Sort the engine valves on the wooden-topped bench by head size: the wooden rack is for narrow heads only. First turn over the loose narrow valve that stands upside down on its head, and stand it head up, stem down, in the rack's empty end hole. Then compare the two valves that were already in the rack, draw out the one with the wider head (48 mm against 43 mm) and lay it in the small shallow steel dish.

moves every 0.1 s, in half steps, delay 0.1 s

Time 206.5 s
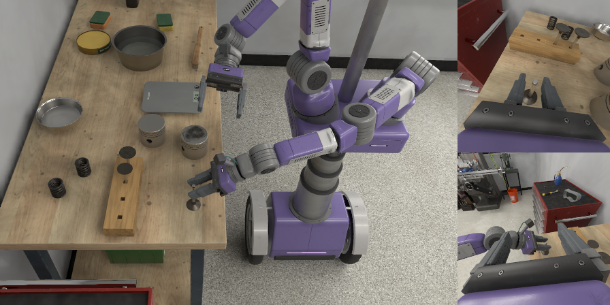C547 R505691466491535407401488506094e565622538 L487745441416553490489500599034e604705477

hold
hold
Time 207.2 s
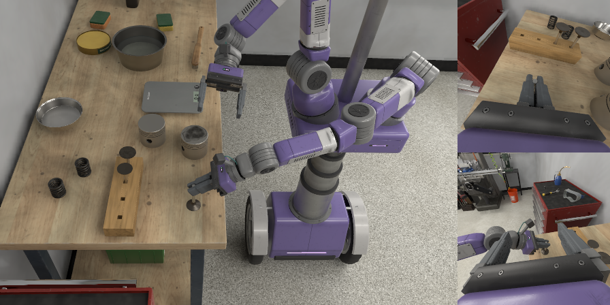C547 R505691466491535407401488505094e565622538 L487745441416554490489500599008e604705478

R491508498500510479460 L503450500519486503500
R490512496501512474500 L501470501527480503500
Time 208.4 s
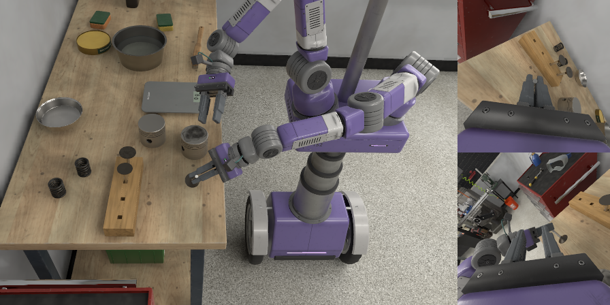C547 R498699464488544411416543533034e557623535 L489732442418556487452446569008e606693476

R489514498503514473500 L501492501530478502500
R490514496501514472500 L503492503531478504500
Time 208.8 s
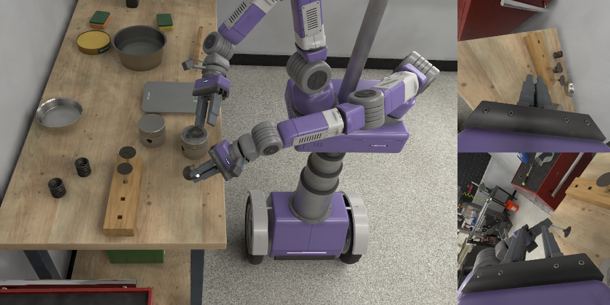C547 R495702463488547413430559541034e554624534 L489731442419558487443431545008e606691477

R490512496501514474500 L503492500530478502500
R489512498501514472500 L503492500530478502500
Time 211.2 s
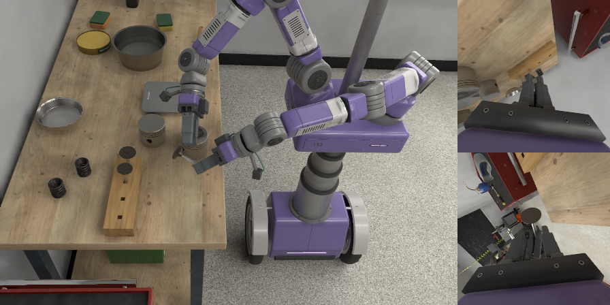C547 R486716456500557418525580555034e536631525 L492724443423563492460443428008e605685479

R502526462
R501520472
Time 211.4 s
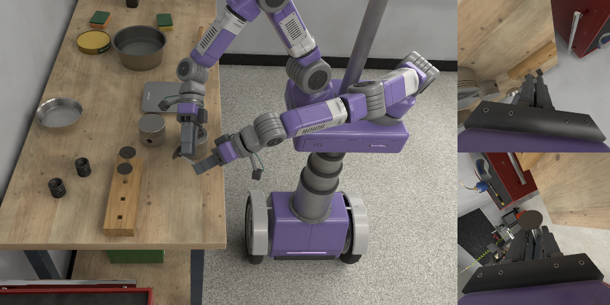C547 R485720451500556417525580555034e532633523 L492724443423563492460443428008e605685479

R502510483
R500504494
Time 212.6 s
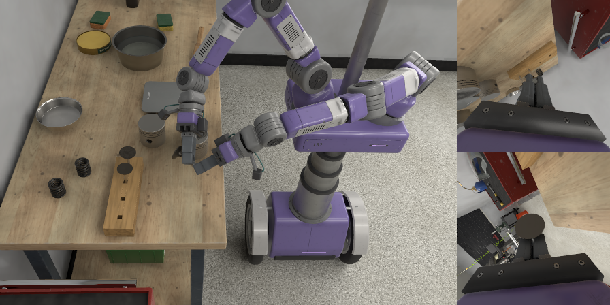C547 R485723447500556417525580554008e530635521 L492724443423563492460443428008e605685479

hold
L500500500500498500514
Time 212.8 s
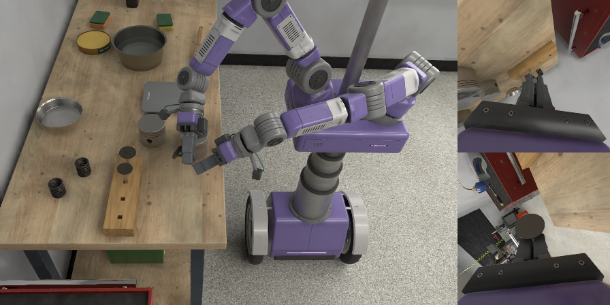C547 R486722447500556417525580554008e530635521 L492724443423563492460443428008e605685479

hold
L499500499500500500500
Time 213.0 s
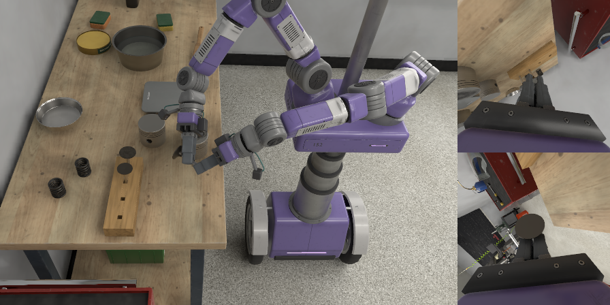C547 R486722447500556417525580554008e530635521 L492724443423563492461443428008e605685479

hold
hold
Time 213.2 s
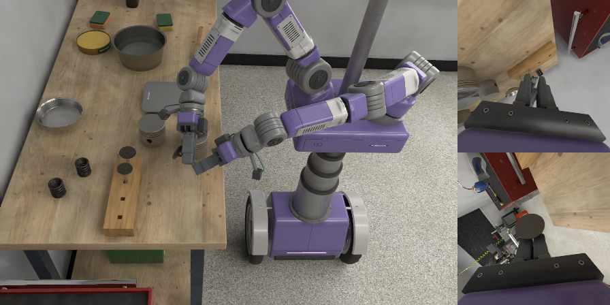C547 R486723447500556417525580555008e530635521 L492724443423563492461443428022e605685479

hold
L501500501
hold
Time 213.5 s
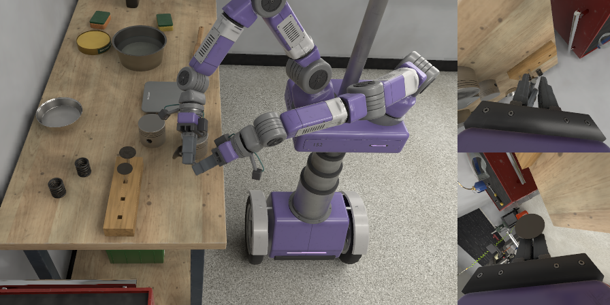C547 R486723447500556417525580555008e530635521 L492724443423563492461443428022e605685479

hold
hold
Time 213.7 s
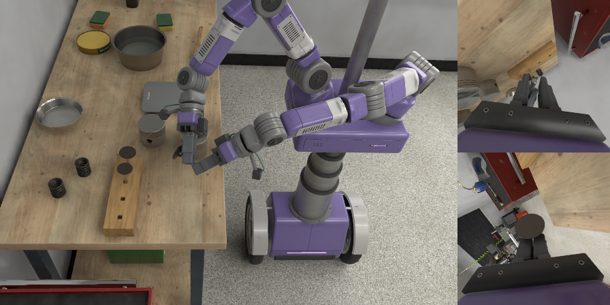C547 R486723447500556417525580555008e530635521 L492724443423563492461443428022e605685479

L527476503500500500538
R499500499501500501500 L560454505e578430457
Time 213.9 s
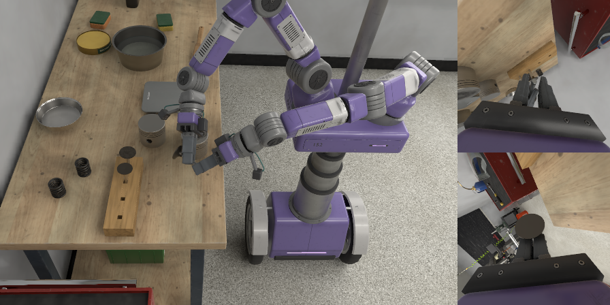C547 R486723447500556417525580555008e530635521 L492724444423564492460443428022e605685479

R494502495505500510500 L588456500494504495500
R487506491508498518500 L598474498488508489500
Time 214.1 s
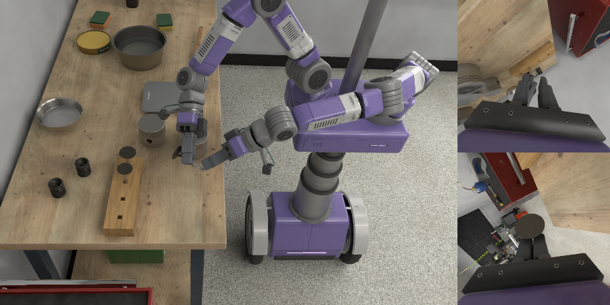C547 R485723447499557418524580555008e530635521 L500718444423564492460443428022e613677475

R475510489513498525500 L603490492482512484500
R471512485517498529500 L606502489479514481500
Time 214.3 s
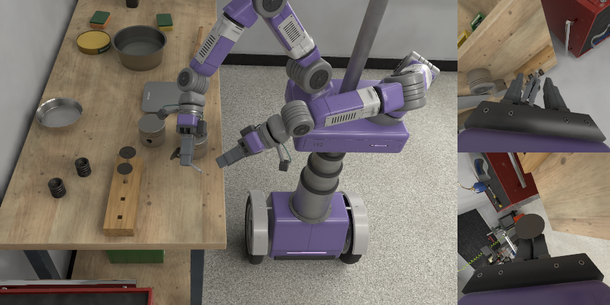C547 R483724446496560420517579558008e530635520 L511715443426566490455441433049e623669471

R472512483519498533500 L607506488476516482500
R472510483518498534500 L607508488476516482500
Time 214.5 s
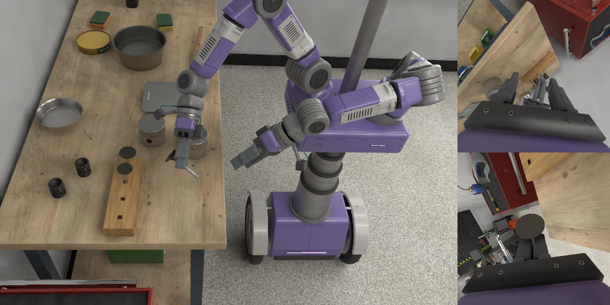C547 R480725444489564424508576564008e530635520 L523716442430570488448438441060e633663470

R469510483518498534500 L607508488476516479500
R469510483517498532500 L607508488476516479500
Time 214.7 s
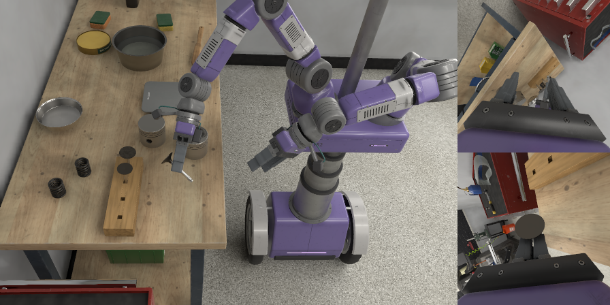C547 R477726442481567429497572569008e530635518 L534717441434574486441437450060e641658470

R469510483517498532500 L607508485475516480500
R471508482516498533500 L605508484476516482500
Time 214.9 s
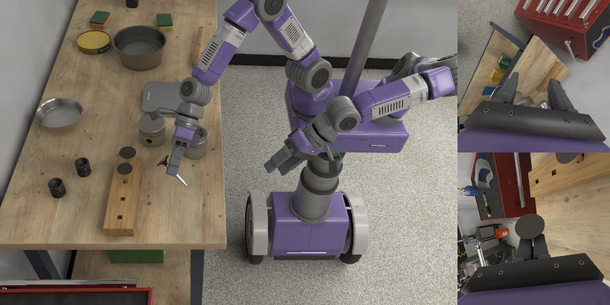C547 R473728440474570433488567574008e530636517 L546717439439577482433437460060e649654471

R475508486514498529500 L594506487479514481500
R478508489514498526500 L580506491482512484500
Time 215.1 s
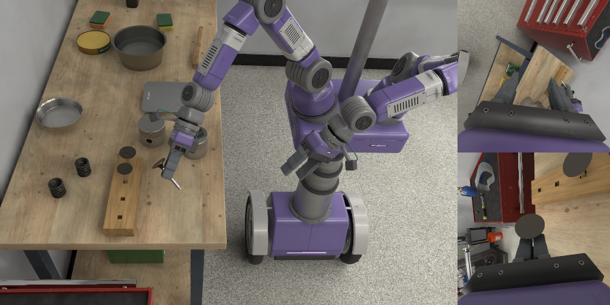C547 R470729438466570437480560578008e529637515 L557718438443579479427439469060e657650473

R478506489513498525500 L575506491484512485500
R478506486513498525500 L579504490484512485500
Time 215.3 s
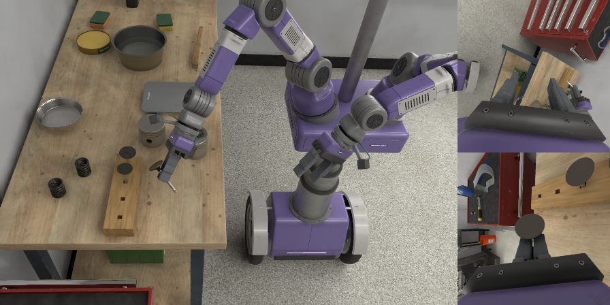C547 R468730437460570441474554580008e529638512 L566719437446581476423441477060e663647475

R477504487514498526500 L581504487481512486500
R474504487516498527500 L586504488479512484500
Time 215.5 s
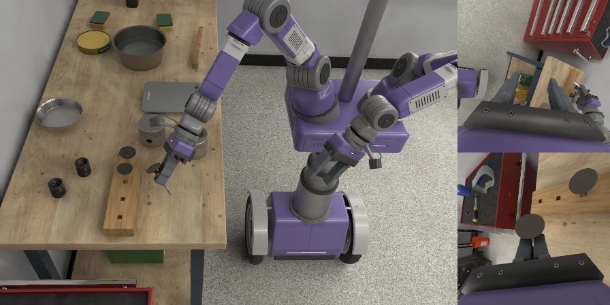C547 R466731435454569444469547583008e532638506 L575719435449582473419444484060e668645477

R469506486516498530500 L597504487478514483500
R468506482516498533500e555528402 L604504485476516482500
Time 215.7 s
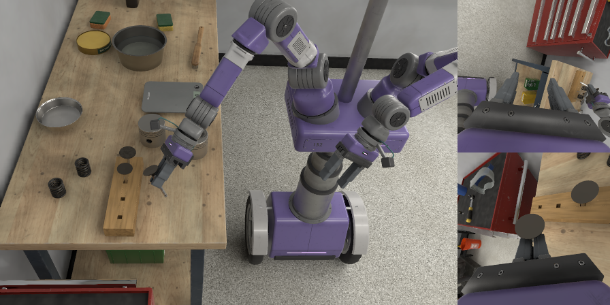C547 R463731434448567447464538585008e535639499 L584719434453582468415448493060e673643481

R469504481518498534500e566542393 L605506487478516480500
R469502481518498534500e570556394 L596506489481512483500
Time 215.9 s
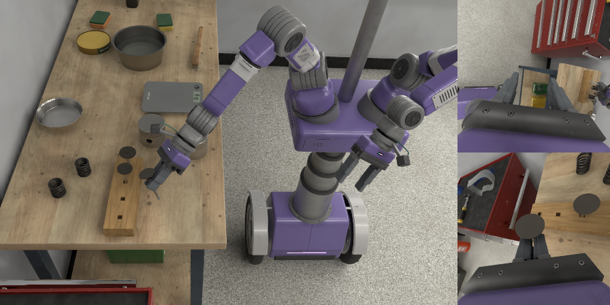C547 R459732432440563451459528587008e540642489 L596720432456582463411454503060e680640486

R469504483518498534500e569570398 L579504490482510487500
R471504485516498533500e562578408 L549502493488508489500
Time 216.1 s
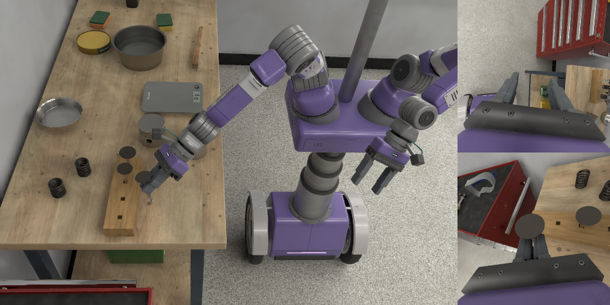C547 R456732430433559455455516588008e547647478 L606721431459582459409460510060e685638491

R475506486514498529500e554582425 L520500496
R485504490510498519500e535562451 L504500498
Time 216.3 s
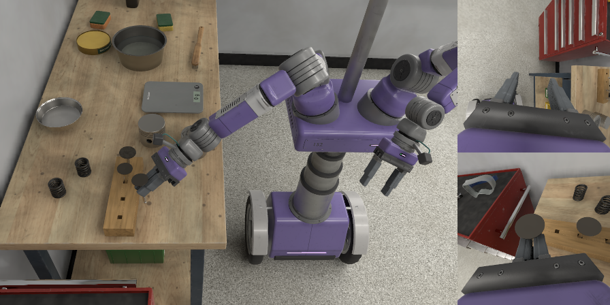C547 R453733428427553457453505588008e554656468 L611721431461581457408463514060e687637494

R493502496e516528479
hold
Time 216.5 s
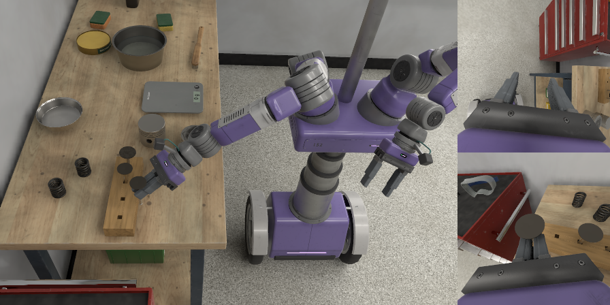C547 R452733427424550458452500588008e558663462 L611721430461582457408463514060e687637494

hold
R501502501
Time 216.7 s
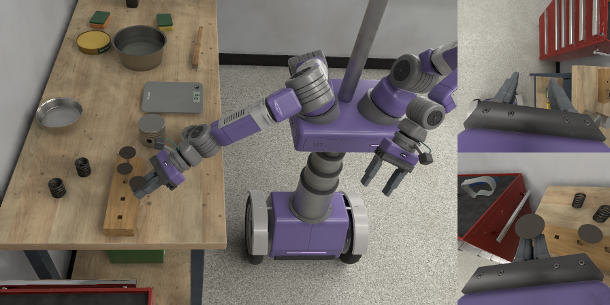C547 R451733427424550458452500588008e559664461 L611721431461582457408463514060e687637494

hold
R496500499
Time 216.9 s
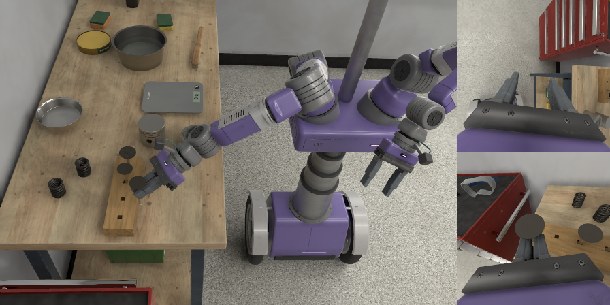C547 R452733427424550458452500588008e559664461 L611721430461582457408463514060e687637494

R475506489e484520494
R456512480e470538489
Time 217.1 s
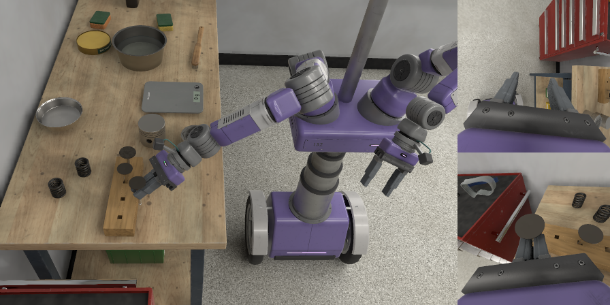C547 R451733427424550458452500588008e558664461 L611721431461582457408463514060e687637494

R447516475e461538492
R450516477e455530500
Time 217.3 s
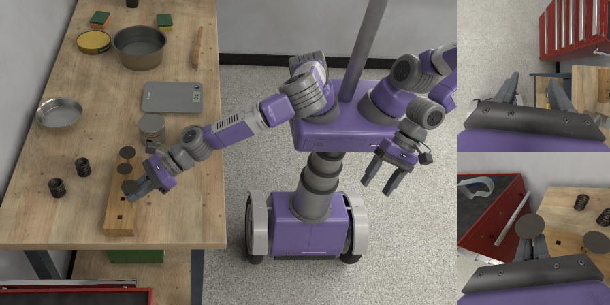C547 R445735424424550459452500588008e555668460 L611721430461582457408463514060e687637494

R464516484500500500500e463524502
R477516490e476522500
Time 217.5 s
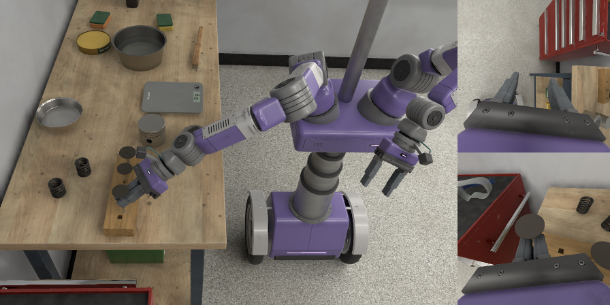C547 R440737422424550459453500588008e550671460 L611721430461582457408463514060e687637494

R488514492
R496514499
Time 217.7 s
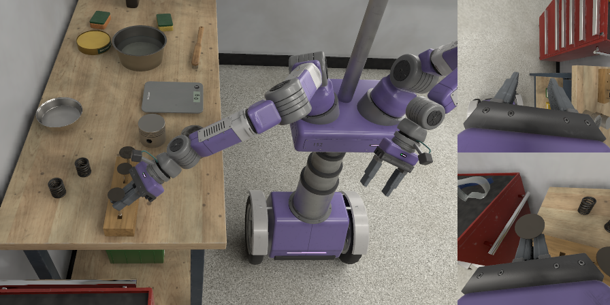C547 R438739421424550459452500588008e547674460 L611721431461582457408463514060e687637494

R500516500
R500518500
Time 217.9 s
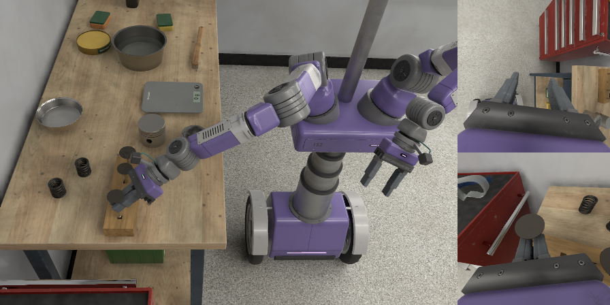C547 R437740421424550459452500588008e547675460 L611721430461582457408463514060e687637494

R500524500503500500500
R499530499504500498500
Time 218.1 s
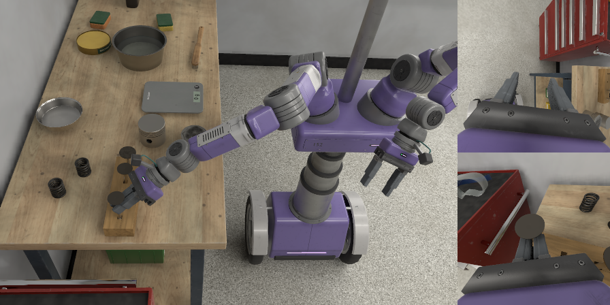C547 R437743421424550459452500588008e547677459 L611721430461582457408463514060e687637494

R500534497503500497500
R499530499503500497500
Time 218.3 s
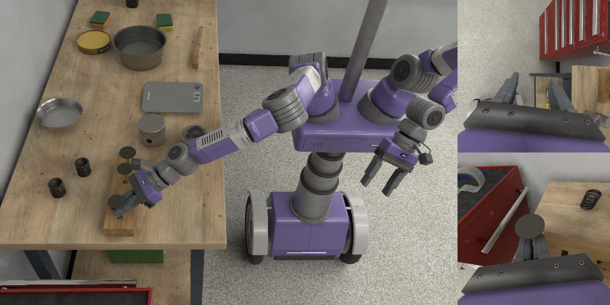C547 R437746420424551460452499588008e546679459 L611721430461582457408463514060e687637494

R500516500
R500504500
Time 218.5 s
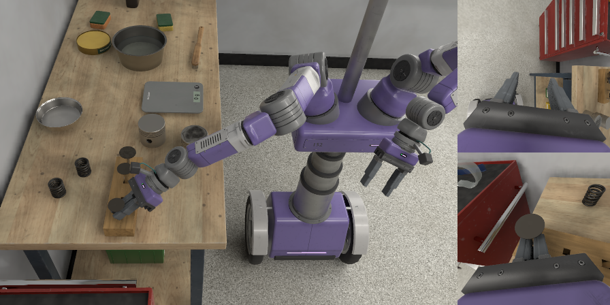C547 R437749420425553460452499588008e545681459 L611721430461582457408463514060e687637494

hold
hold
R500502500500500500516
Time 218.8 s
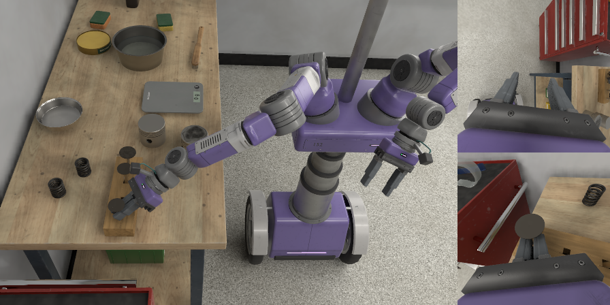C547 R437749420425553460452498588008e545682458 L611721430461582457408463514060e687637494

hold
hold
R500500500
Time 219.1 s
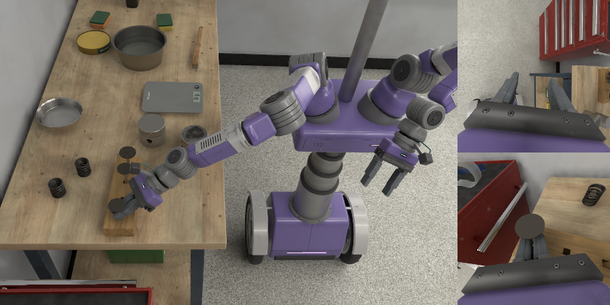C547 R437749420425552460452498588014e545682458 L611721431461582457408463514060e687637494

hold
hold
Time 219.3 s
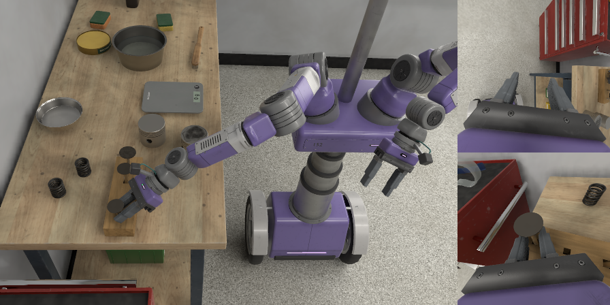C547 R437749420425552460452498588024e545682458 L611721430461582457408463514060e687637494

hold
R503498503500500500510
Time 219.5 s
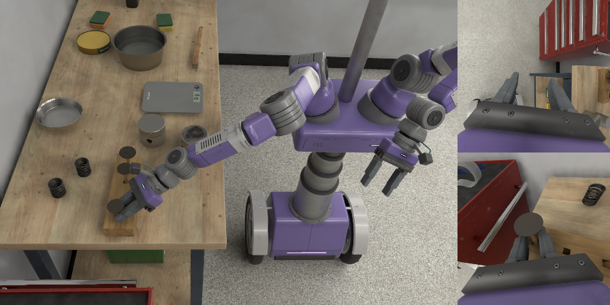C547 R437749420425552460452498588024e545682458 L611721431461582457408463514060e687637494

R525482514
R550464528
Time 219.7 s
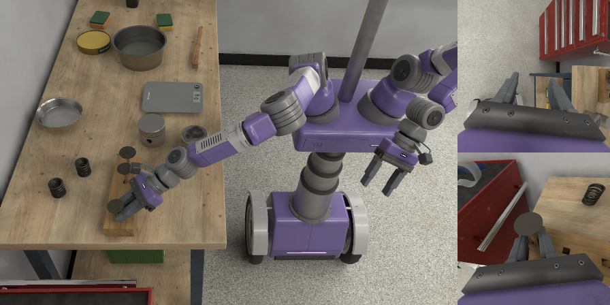C547 R438749421425553460452498588024e545681458 L611721430461582457408463514060e687637494

R562458544500502500500
R560460562500506500500e575464494
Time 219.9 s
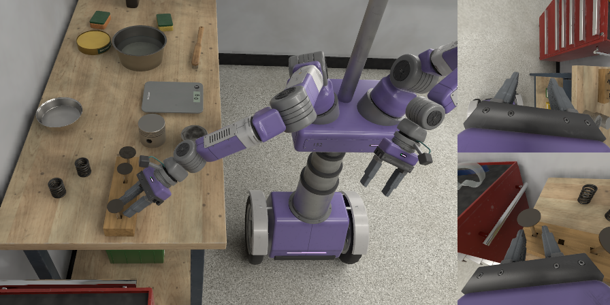C547 R445744425425552460452498588034e551677458 L611721430461582457408463514060e687637494

R553468576497512500500e575482491
R543476587496516502500e567498490
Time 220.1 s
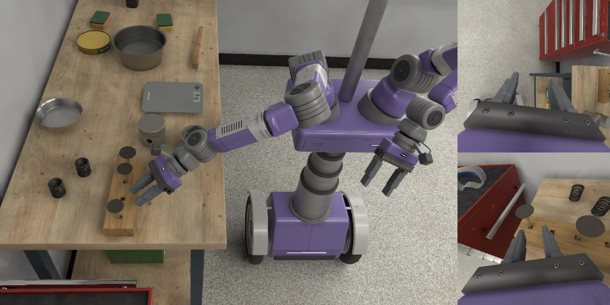C547 R451740432424552462455499589034e559673457 L611721431461582457408463514060e687637494

R533482596497518503500e553508491
R520492601499520501500e539520489
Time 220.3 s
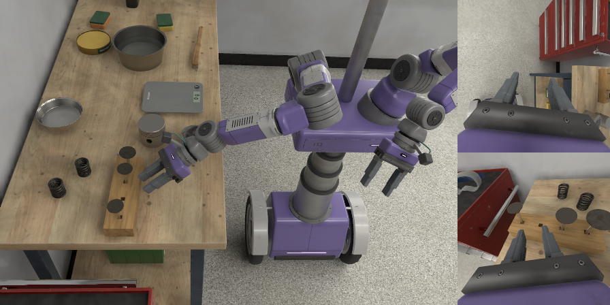C547 R456738442421551466461500592034e566672456 L611721430461582457408463514060e687637494

R501504602499522501500e513534488
R483512600500522500500e488534489
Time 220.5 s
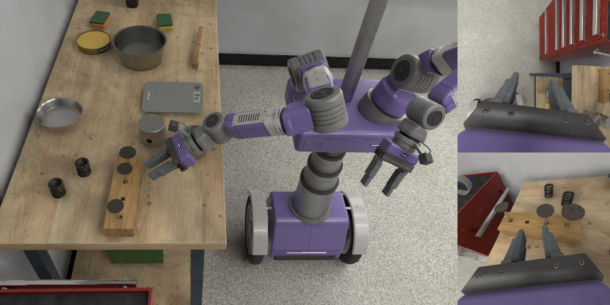C547 R457737453418550472468500595034e571674455 L611721431461582457408463514060e687637494

R473518588500520500500e474534490
R473520570500518500500e474542490
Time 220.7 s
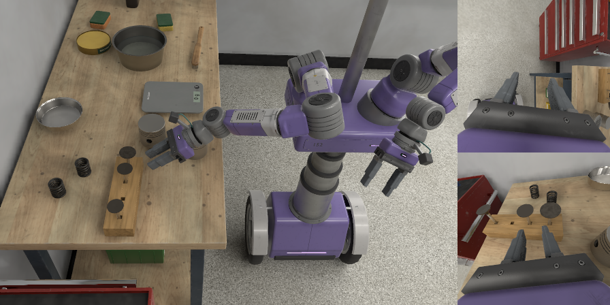C547 R455739464416550479476500597034e570678454 L611721430461582457408463514060e687637494

R483514541
hold
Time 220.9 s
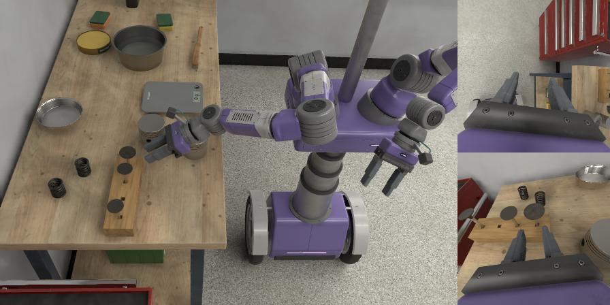C547 R452741470415550484482500598034e567682453 L611721431461582457408463514060e687637494

hold
hold
R500500500
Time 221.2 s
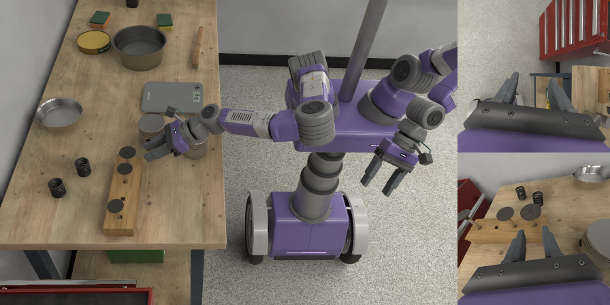C547 R452741471415550484482500598034e566683453 L611721431461582457408463514060e687637494

hold
R489508498500502503500
R467520495501502508500e483554493
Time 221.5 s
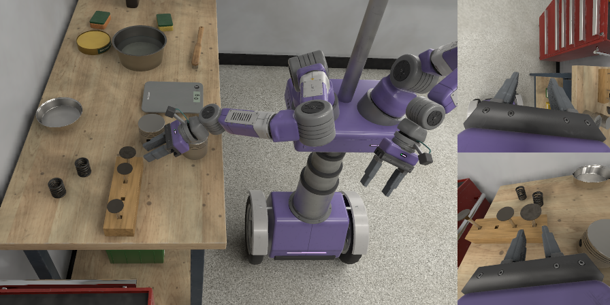C547 R452741471415550484482500598034e566683453 L611721430461582457408463514060e687637494

R451530492499500510500e473584492
R446532489e469572496
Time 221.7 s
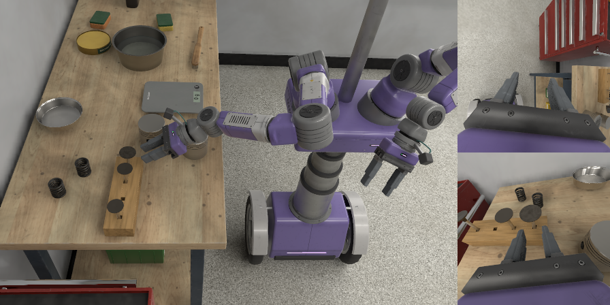C547 R449743470414548485482500598034e564688452 L611721431461582457408463514060e687637494

R450526490
R460520494
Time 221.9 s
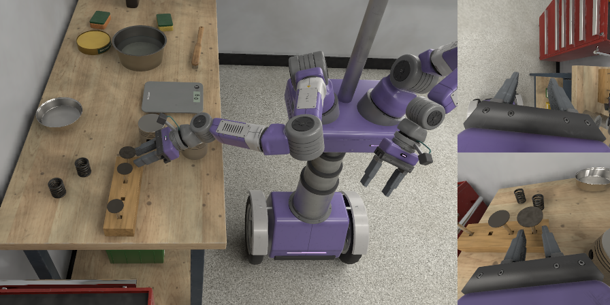C547 R443746469413546484482500598034e560697451 L611721430461582457408463514060e687637494

R474512496
R490506496
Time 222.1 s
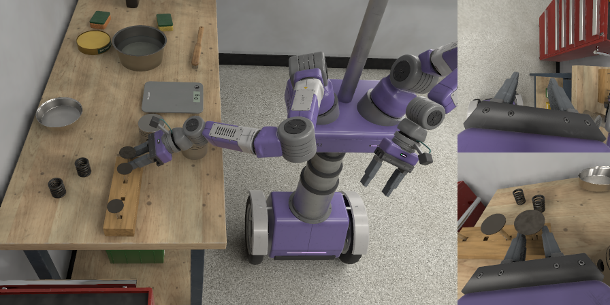C547 R438749469413546484482500598034e556699452 L611721431461582457408463514060e687637494

hold
hold
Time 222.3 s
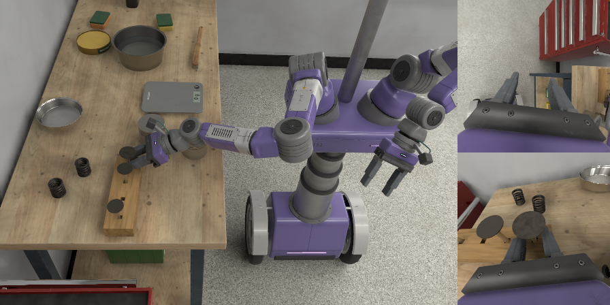C547 R436750468413546484482500598034e555700453 L611721430461582457408463514060e687637494

R500500500500500500466
R500500500
